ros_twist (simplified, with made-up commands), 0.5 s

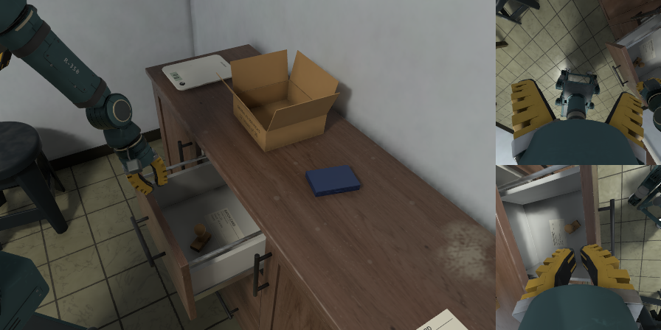R 473 -240 246, 0 -34 -94, -71 67 -24, 8. L 534 63 450, 0 0 -100, 0 -100 0, 87. Camera -65 -608 865, 72 19 -67, 27 -96 1

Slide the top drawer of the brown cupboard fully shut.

right_twist: {linear: {x: -0.060, y: 0.144, z: -0.046}, angular: {x: -0.09, y: -0.58, z: 0.09}}
right_gripper: {position: 0.000}
left_twist: {linear: {x: 0.000, y: 0.000, z: 0.000}, angular: {x: 0.00, y: 0.00, z: 0.00}}
left_gripper: {position: 0.087}
